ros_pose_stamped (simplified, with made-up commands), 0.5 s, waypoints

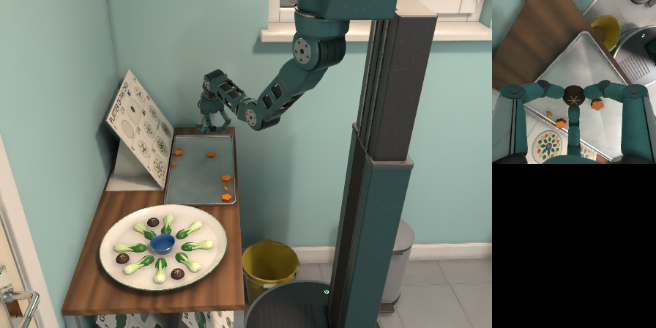R 370 -461 63, 0 0 -100, -29 96 0, 31, tips 0 -26 136, 22 13 136, -18 10 136. Base. Camera 300 1148 935, -3 -84 -54, -100 3 1
pose: {position: {x: 0.3702, y: -0.4613, z: 0.0631}, orientation: {x: -0.149, y: 0.989, z: -0.002, w: 0.001}}
gripper: {position: 0.0309}
thumb: {thumb_x: 0.0000, thumb_y: -0.0256, thumb_z: 0.1363}
index: {index_x: 0.0220, index_y: 0.0127, index_z: 0.1363}
middle: {middle_x: -0.0176, middle_y: 0.0101, middle_z: 0.1363}
base: {forward: 0.0000, left: 0.0000, turn_left: 0.000}

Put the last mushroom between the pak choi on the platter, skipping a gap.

pose: {position: {x: 0.3727, y: -0.2623, z: 0.0633}, orientation: {x: -0.295, y: 0.955, z: -0.002, w: -0.001}}
gripper: {position: 0.0271}
thumb: {thumb_x: 0.0000, thumb_y: -0.0240, thumb_z: 0.1356}
index: {index_x: 0.0196, index_y: 0.0111, index_z: 0.1356}
middle: {middle_x: -0.0157, middle_y: 0.0093, middle_z: 0.1361}
